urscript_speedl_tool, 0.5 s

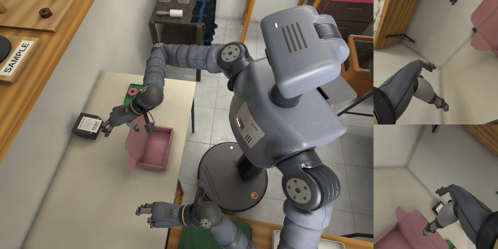R -275 691 306, -24 97 -8, -95 -26 -20, 96, tips 15 -12 123, 23 106 124, 6 106 125, -10 40 66, -21 39 60. L -143 775 18, -47 87 -16, 88 44 -19, 96, tips 15 12 123, 24 -105 124, 6 -106 125, -9 -40 67, -21 -39 60. Base. Camera 1031, -4 90 43, 100 4 0

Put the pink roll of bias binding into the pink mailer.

speedl(in_tool([0.001, 0.000, -0.001, 0.00, 0.00, 0.00]), a=5) # right
rq_move(0) # right
set_thumb([0.000, 0.000, 0.000]) # right
set_index([0.000, 0.000, 0.000]) # right
set_middle([0.000, 0.000, 0.000]) # right
set_ring([0.000, 0.000, 0.000]) # right
set_little([0.000, 0.000, 0.000]) # right
speedl(in_tool([-0.001, 0.001, 0.000, 0.00, 0.00, 0.00]), a=5) # left
rq_move(0) # left
set_thumb([0.000, 0.000, 0.000]) # left
set_index([0.000, 0.000, 0.000]) # left
set_middle([0.000, 0.000, 0.000]) # left
set_ring([0.000, 0.000, 0.000]) # left
set_little([0.000, 0.000, 0.000]) # left
set_base([0.000, 0.000, -0.397])
